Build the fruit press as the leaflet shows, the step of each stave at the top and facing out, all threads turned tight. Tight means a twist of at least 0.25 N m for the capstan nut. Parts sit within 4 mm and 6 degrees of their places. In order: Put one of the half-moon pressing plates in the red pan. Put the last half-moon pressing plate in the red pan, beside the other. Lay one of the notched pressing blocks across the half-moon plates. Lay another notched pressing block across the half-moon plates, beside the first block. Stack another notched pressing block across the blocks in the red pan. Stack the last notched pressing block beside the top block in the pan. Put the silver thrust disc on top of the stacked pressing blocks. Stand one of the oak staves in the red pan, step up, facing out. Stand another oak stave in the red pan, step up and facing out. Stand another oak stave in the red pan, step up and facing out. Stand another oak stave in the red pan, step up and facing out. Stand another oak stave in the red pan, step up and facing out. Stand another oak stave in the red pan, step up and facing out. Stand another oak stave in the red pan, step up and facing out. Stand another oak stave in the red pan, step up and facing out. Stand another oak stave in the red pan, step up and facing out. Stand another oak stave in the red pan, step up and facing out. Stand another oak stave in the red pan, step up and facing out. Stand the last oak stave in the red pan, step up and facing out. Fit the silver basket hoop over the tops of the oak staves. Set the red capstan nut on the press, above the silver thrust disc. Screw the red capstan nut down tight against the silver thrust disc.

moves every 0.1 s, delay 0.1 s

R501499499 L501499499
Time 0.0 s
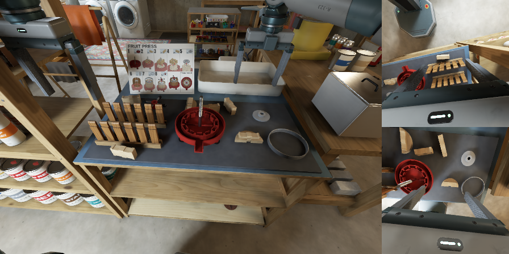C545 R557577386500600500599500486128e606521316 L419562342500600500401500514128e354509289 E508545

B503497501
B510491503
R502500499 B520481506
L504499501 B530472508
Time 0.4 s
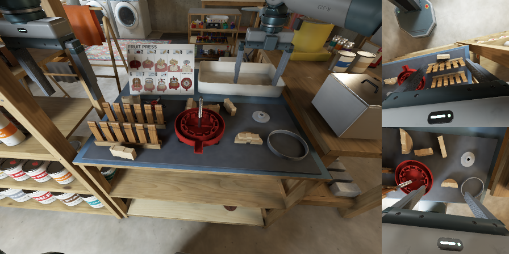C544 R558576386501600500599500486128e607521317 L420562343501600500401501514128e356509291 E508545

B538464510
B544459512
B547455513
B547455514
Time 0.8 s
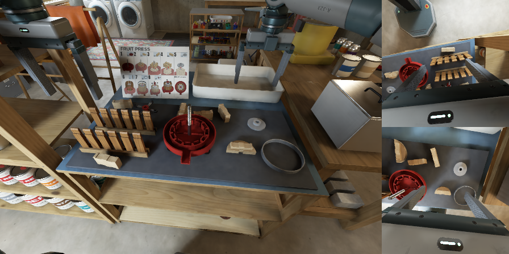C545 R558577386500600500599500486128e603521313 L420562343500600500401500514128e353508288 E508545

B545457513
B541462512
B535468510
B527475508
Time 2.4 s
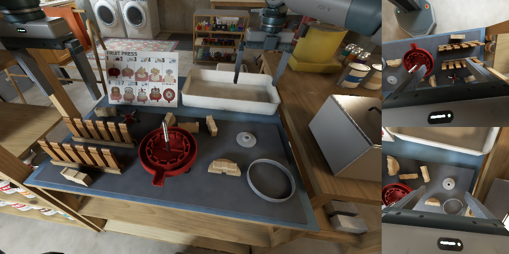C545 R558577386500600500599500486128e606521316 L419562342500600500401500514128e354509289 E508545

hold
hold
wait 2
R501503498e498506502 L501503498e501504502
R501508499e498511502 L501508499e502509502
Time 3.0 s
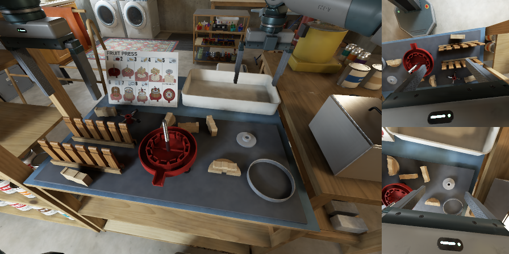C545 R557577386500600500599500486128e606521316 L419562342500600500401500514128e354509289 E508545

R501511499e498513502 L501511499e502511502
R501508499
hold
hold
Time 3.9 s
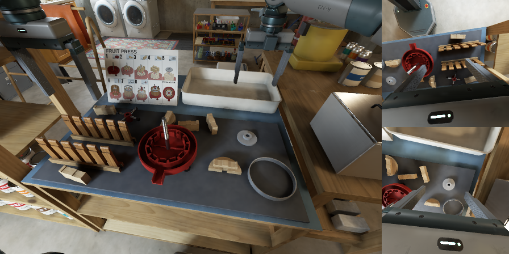C545 R558577386500600500599500486128e606521316 L419562342500600500401500514128e354509289 E508545

E531505
E538506
E530505
hold
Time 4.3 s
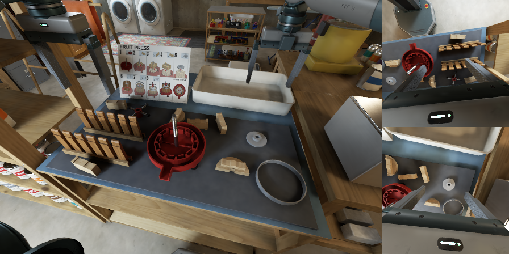C546 R574577378500600500597500475128e615520304 L432561351500600500403500525128e362508305 E514546

hold
hold
hold
hold
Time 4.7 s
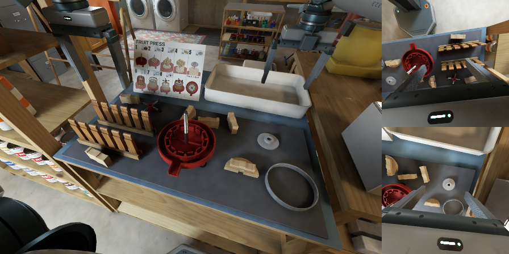C546 R580576375500600500596500471128e617520299 L437561353500600500404500529128e365508310 E517546

hold
R494512487499511500500 L509511509
R487526474498523501460 L517524520499501501500
R481540462498534502460 L526537530498501501500
R478547456497540503460 L531544536497501501460
R476550453497543503460 L533547538497501501460
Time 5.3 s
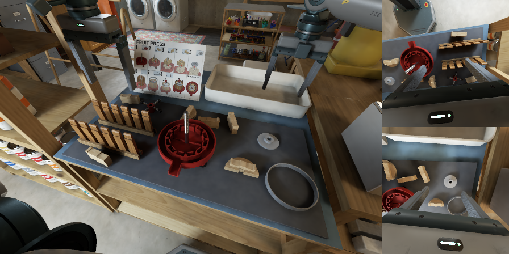C546 R577582370500600499589500455089e621522298 L441567358500600499404500529128e369508315 E517546

R474550452497544503466e520516488 L533548539498502501460e541505540
R473550451497544504500e519516488 L532549540498502501460e543507539
R473550452498544504500 L533549540498502500473e545510539
R474551452498545505500 L533549540498501500500
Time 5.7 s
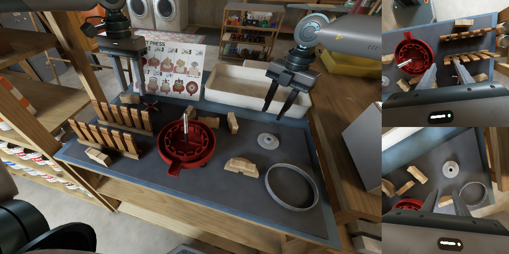C546 R568600354496600497555500417046e629528292 L452583372498600494405500531047e384510330 E517546

R474551453498545505500 L533549540499501500500
R474551453499545505500 L533549540499501501500
R474550453499544505500 L533549540499501501500
R475547456500542505500 L533548540498501501500e555527535
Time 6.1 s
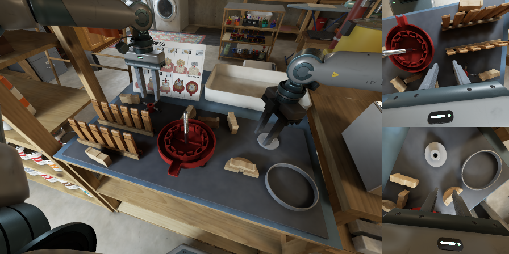C546 R561614342491600499517501401046e633532290 L460597383498600492405500532047e394514338 E517546

R478542460500538504500 L533548540498502500500e555530532
R484529472500527503500 L533548540498502500500
R490516483 L533548540499502501500
L531546538499501501500
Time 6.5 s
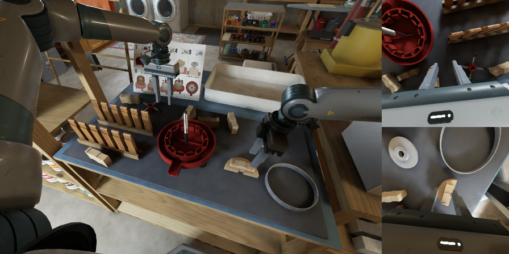C546 R554628330488599504476501403046e635539288 L470612395496599489406500533047e410523348 E517546

L528541534499501501500
L519529523
L511515513
hold
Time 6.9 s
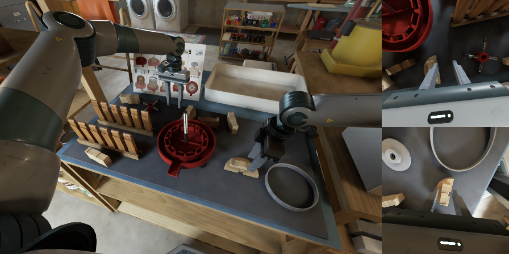C546 R553630328487599504471500404046e635540288 L479625406495599486406500534047e426534355 E517546

L501500501
hold
hold
hold
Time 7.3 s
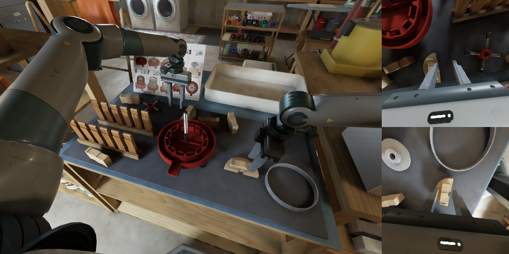C546 R553629328487599504471500404046e635540288 L480627408495599487406500534047e428536355 E517546

hold
L500498498
L499497498
hold
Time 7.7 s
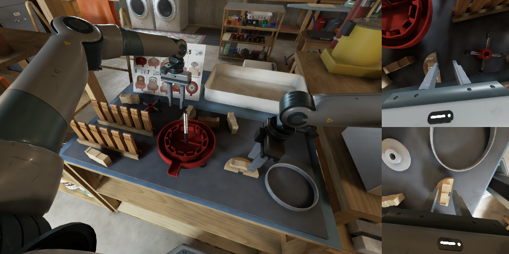C546 R553629328487599504471500404046e635540288 L480627408495599487406500534047e428536355 E517546

hold
hold
R500506499
R500513500
R499519500500501500500
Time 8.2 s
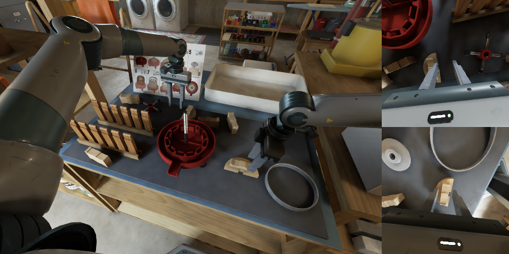C546 R553630328487599504471500404046e635540288 L480627408495599487406500534047e428536355 E517546

R499520500e497512505
R499515499
hold
hold
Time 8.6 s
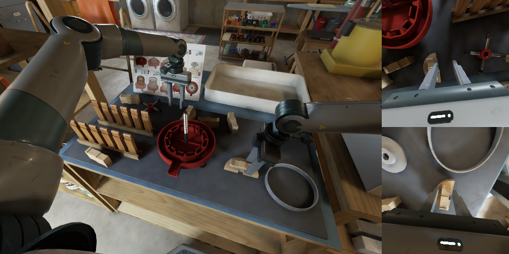C546 R553636328487599504470500405046e634544289 L480627408495599487406500534047e428536355 E517546

hold
hold
R500499499500500500460
R500499499500500500460
R500499499500500500460
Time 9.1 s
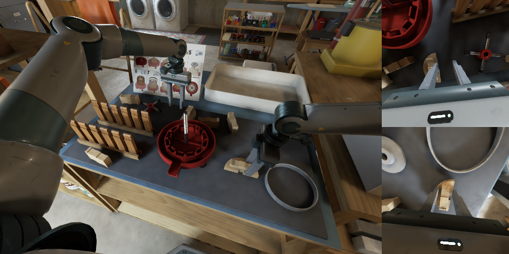C546 R553637328487599504470500405041e634544290 L480627408495599487406500534047e428536355 E517546

hold
R499490500
R499475502
R495458507
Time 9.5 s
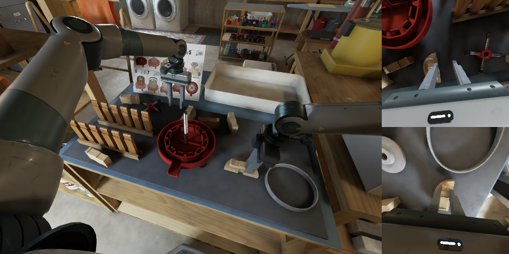C546 R553636328487599504470500405025e634543289 L480627407495599487406500534047e428536355 E517546

R490446514
R482444525e482469512
R474448535e471471521
R465457544e462477529
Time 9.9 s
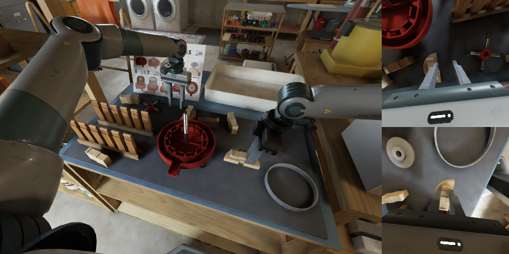C546 R551623332487599504470500405025e632536291 L480627408495599487406500534047e428536355 E517546

R457466549e452484536
R450477550e446492539
R443486548e441498540
R438494544e437503539
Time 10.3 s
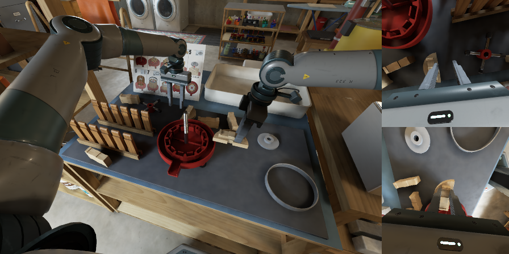C546 R537611348487599503470499405025e615529303 L480627407495599487406500534047e428536355 E517546

R434499539e434506537
R435502531e436507532
R438505520
R446509508
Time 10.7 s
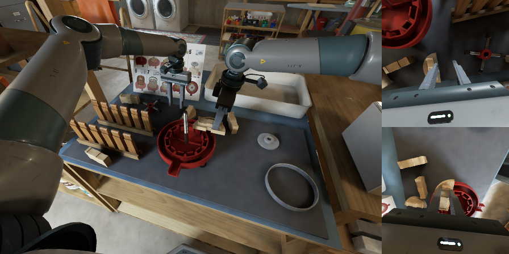C546 R517610360487599503470499405025e595530314 L480627407495599487406500534047e428535355 E517546

R456515495501499501500
R469515489
R482511490
hold
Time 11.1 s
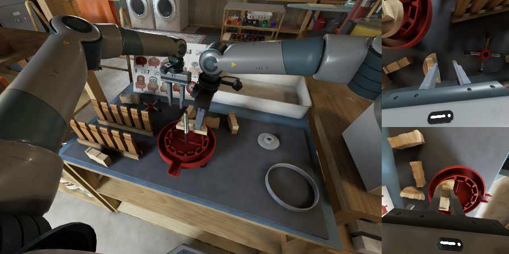C546 R505614361487599504470500404025e587532317 L480627407495599487406500534047e428535355 E517546

hold
hold
hold
hold
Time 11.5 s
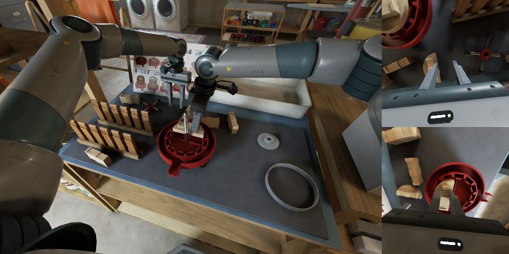C546 R503615359487599504471500404025e586533317 L480627407495599487406500534047e428535355 E517546

hold
R501498498
R501498497
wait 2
R501498498
hold
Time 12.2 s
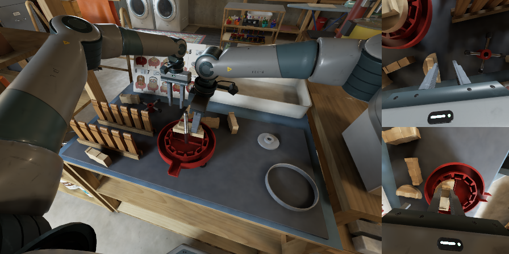C546 R503615359487599504471500404025e586533317 L480627407495599487406500534047e428535355 E517546

hold
R500499498
R499500496
R499501494500501500500
R498502492
R498502491
R498502492
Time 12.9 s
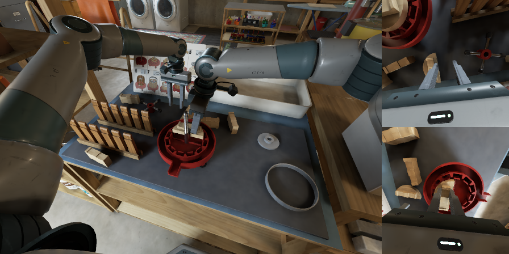C546 R502616358487599504470500405025e586533317 L480627407495599487406500534047e428535355 E517546

R499504494
R500505497
R501507498
R501507499
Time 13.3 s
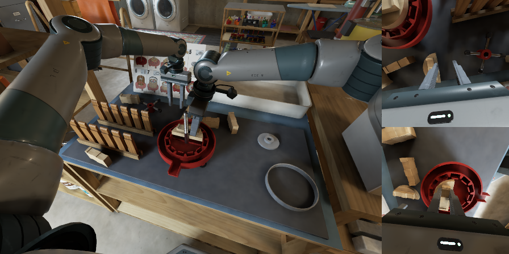C546 R502617356487599504470500405025e586533317 L480627407495599487406500534047e428535355 E517546

R501507499
R501507499
R501506499
R500506499
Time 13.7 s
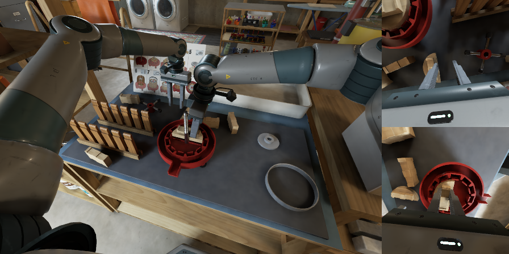C546 R502620356487599504470500405025e586535318 L480627407495599487406500534047e428535355 E517546

R500506499
R500507499
R500506499
hold
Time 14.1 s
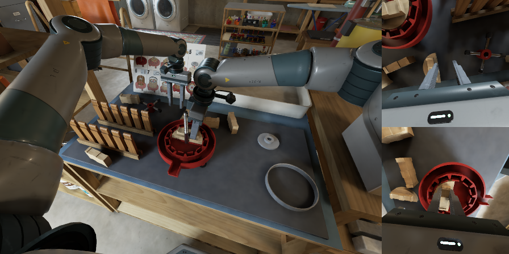C546 R502622356487599504470500405025e586537318 L480627407495599487406500534047e428535355 E517546

hold
hold
R501499498
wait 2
R501499499500500500510
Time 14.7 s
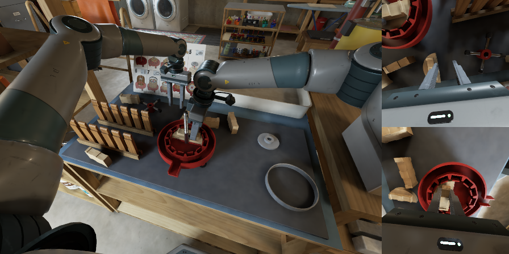C546 R502623356487599504470500405025e586537318 L480627407495599487406500534047e428535355 E517546

R501499499500500500507
hold
hold
R501495499
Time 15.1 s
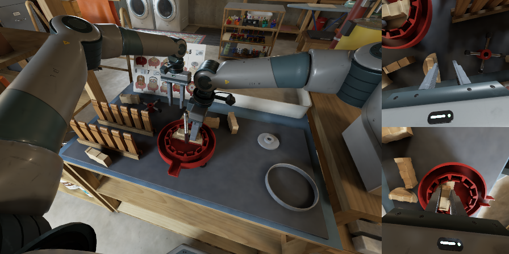C546 R502623356487599504470500405032e586537318 L480627407495599487406500534047e428535355 E517546

R501484499
R505475499500499500500
R513471501500497499500
R527475504500494498500
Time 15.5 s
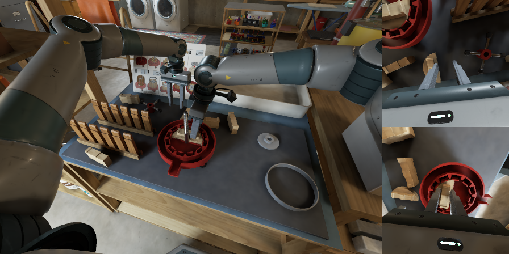C546 R503618357487599504471500404032e587534317 L480627407495599487406500534047e428535355 E517546

R544482510499491496500
R559491515499489496500 L509500501
R569500520499487495500e531503489 L525502506e531508504
R574507522499486494500 L542504511e552515506
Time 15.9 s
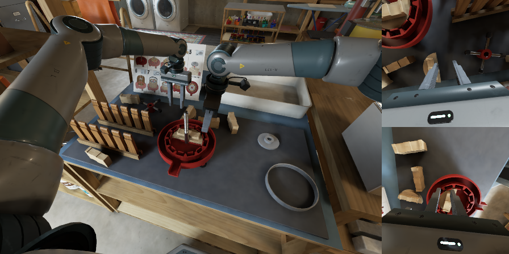C546 R515614360490599502479500402032e593532315 L481627408495599487406500534047e429536355 E517546

R576512524499485494500 L552507515e565522505
R576515524500485494500 L547507514e561524503
R576516525500486494500 L532505509e542518500
R574516525500488494540 Le525511500
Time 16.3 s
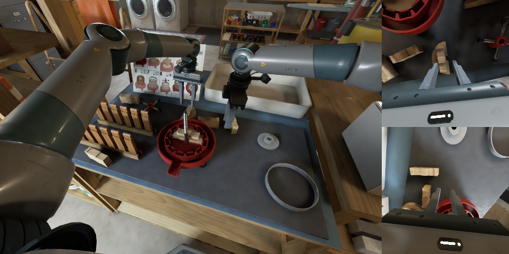C546 R538617368495600500495500400032e602534311 L495629412495599486406500534047e444540356 E517546

R574515525500492496540
R571515524501496497540
R568515524501499499540
R556513520501500499539
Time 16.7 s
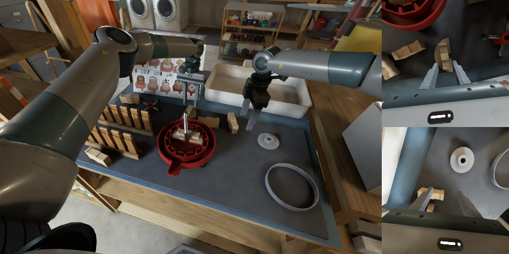C546 R560622376499600500504500400095e610538308 L497629413495599487406500534047e449541357 E517546

R537508513
hold
hold
hold
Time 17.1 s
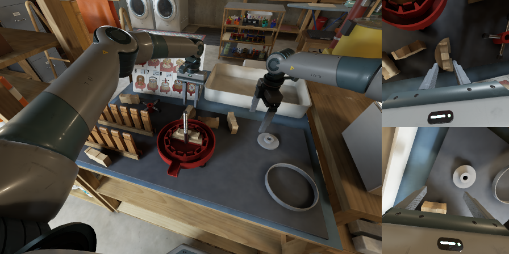C546 R572625380500600500504500400120e613542306 L497629413495599487406500534047e448541356 E517546

R500499499
R500499499500500500500
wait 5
R499499499
R498499499
hold
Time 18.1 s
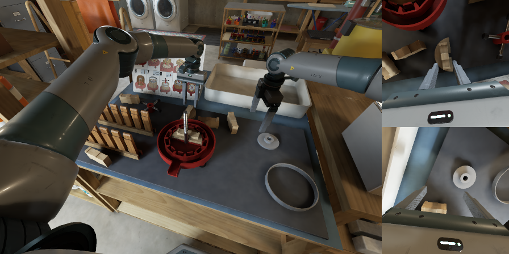C546 R572625380500600500504500400120e613542306 L497629413495599487406500534047e448541356 E517546

R499499499
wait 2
L499506498
L499513498
L498519498
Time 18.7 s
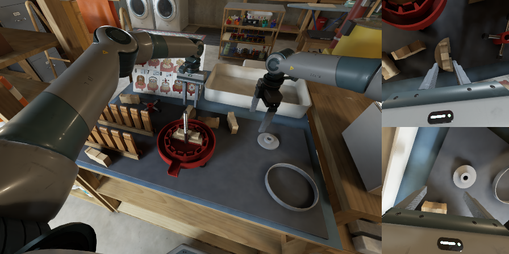C546 R572625380500600500504500400120e613542307 L497630413495599487406500534047e448542357 E517546

L498520498
L498515498
L499508498500500499460
L499503498500500499460
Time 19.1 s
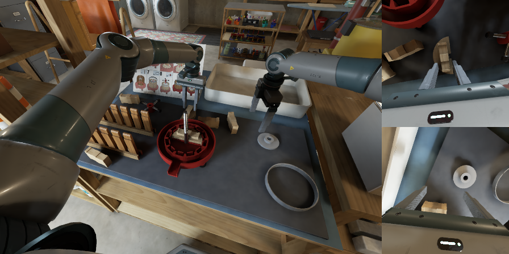C546 R572625380500600500504500400120e613542306 L497635413495599487406500534047e449545357 E517546

L500500498500500499474
hold
L500497498
L499484496501502500500
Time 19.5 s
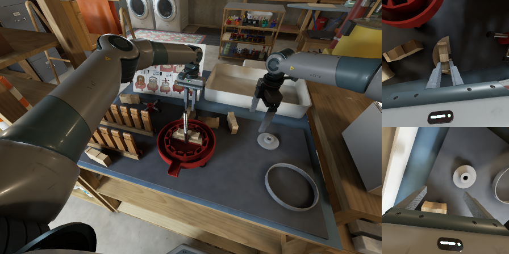C546 R572625380500600500504500400120e613542307 L497636413496599487406501534025e448546357 E517546

L498469493501505500500e495480499
L495452485500513500500e487467497
L491444475500521500500e478458495
L486445461500528500500
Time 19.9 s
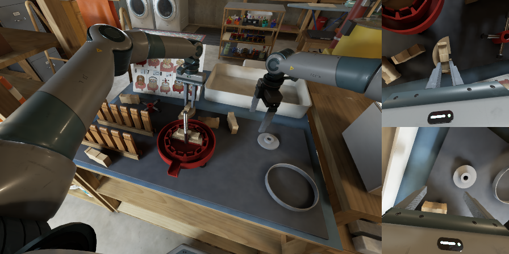C546 R572626380500600500504500400120e613542306 L496628411495599488409500541025e445540356 E517546

L481450450500532501500
L477458441499533501500
L474466436499534501500e451468486
L471473434499534500500e450473484
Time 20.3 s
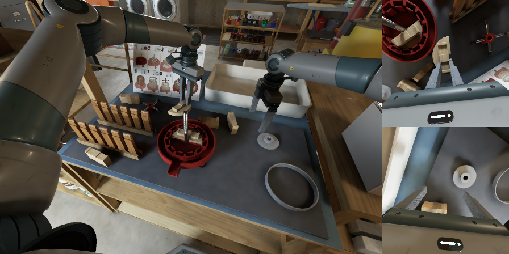C546 R572626380500600500504500400120e613542307 L490612394490599492430499572025e428523352 E517546

L469479432499534500500e451478483
L467485431499534500500e452483482
L467489430499534501500e455488483
L470492429499534501500e459491483
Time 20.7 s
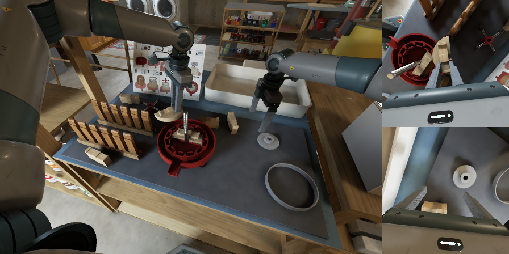C546 R572625380500600500504500400120e613542307 L481607376489599495456499590025e415517348 E517546

L475495428499534501500e466494485
L485497430499532501500e479496490
L497498433499531501500e494494495
L515499439499530501500e515492503
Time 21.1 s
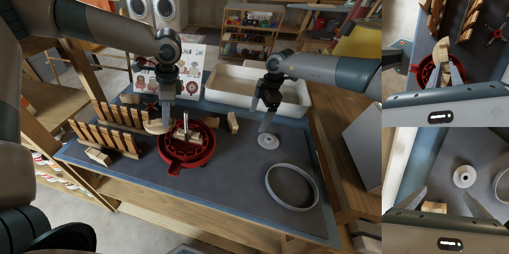C546 R572625380500600500504500400120e613542307 L474605353487599501494499600025e403514342 E517546

L530500445499530501500e533493510
L542503455499526500500e549494514
L548507465499521500500e556497516
L546512480499514500500
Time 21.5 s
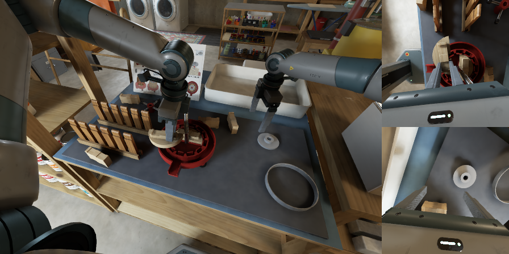C546 R572626381500600500504500400120e613542307 L483606339487599504521499598025e410511344 E517546

L541518494
L530523509
L520526519
L511520518
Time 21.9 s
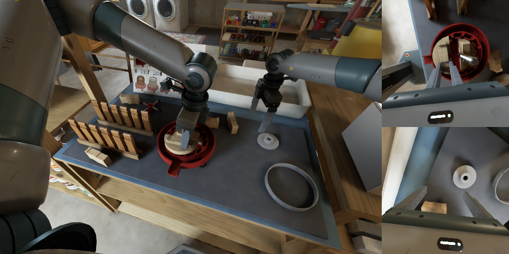C546 R572626381500600500504500400120e613542307 L495611338486599504530500596025e425513349 E517546

L505512511
hold
hold
hold
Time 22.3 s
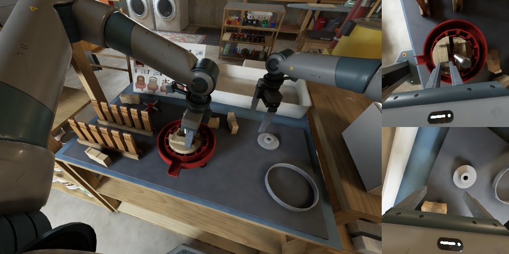C546 R572626380500600500504500400120e613542307 L497616341487599504529500596025e428517350 E517546

hold
L500499500
L500499502
L501499504501500500500
L502500505
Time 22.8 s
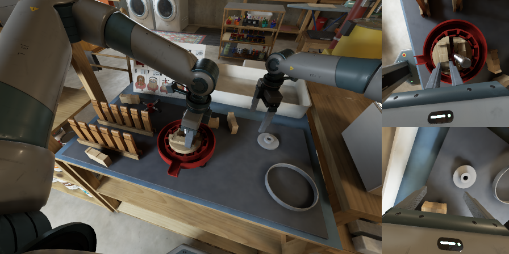C546 R572626380500600500504500400120e613542307 L497616342487599504530500596025e428517351 E517546

L502500506
L502501506501500500500
L501502505
L501504502
